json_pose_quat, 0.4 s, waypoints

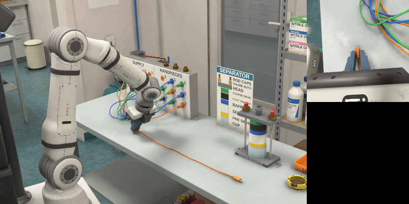R 410 188 23, -11 49 -86, 98 21 0, 11. Base. Camera -160 -1192 722, 40 84 -37, 89 -45 -6
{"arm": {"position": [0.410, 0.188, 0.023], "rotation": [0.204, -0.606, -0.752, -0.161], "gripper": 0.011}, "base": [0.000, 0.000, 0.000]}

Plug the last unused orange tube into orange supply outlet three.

{"arm": {"position": [0.428, 0.224, 0.089], "rotation": [0.171, -0.731, -0.632, -0.195], "gripper": 0.000}}
